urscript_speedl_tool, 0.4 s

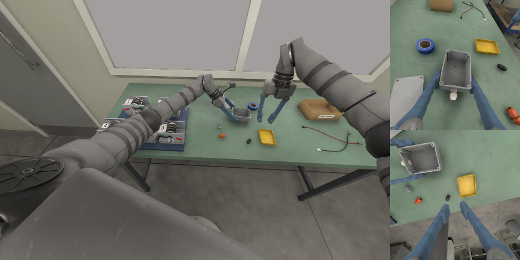R 310 433 420, -3 98 -20, 99 0 -16, 28. L 227 542 561, 71 69 -14, -20 0 -98, 69. Camera 571, 0 77 63, 100 0 0

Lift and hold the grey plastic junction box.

speedl(in_tool([-0.001, -0.002, 0.000, 0.00, 0.00, 0.00]), a=5) # right
rq_move(197) # right
speedl(in_tool([0.033, 0.000, -0.031, 0.00, 0.00, 0.00]), a=5) # left
rq_move(133) # left
